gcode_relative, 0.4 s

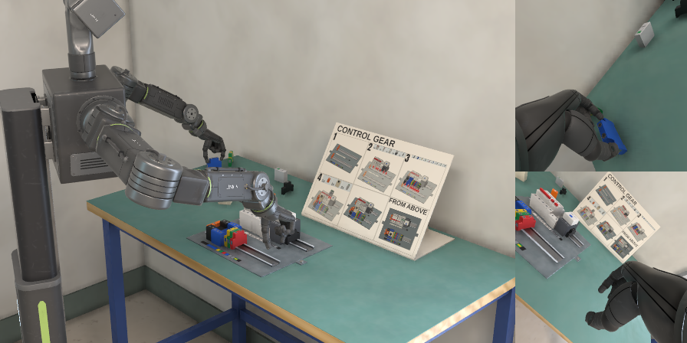R 431 -328 150, 0 1 -100, 90 43 0, 21, tips 12 16 104, 12 62 105, 5 37 62, -9 34 56, -18 33 50. L 550 574 42, 0 0 -100, -99 -15 -1, 27, tips 13 -12 105, 12 -66 106, 5 -37 62, -9 -34 56, -18 -33 50. Base. Camera -183 -1916 973, 32 88 -35, 94 -34 -1

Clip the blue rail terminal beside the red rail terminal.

T1 G91 G1 X0.0 Y0.0 Z0.0 A0.0 B0.0 C0.0 S21.0
T2 G91 G1 X0.0 Y0.0 Z0.0 A0.0 B0.0 C0.0 S17.1
T2 M100 (thumb) -0.1 -8.6 0.0
T2 M100 (index) 0.0 8.5 0.0
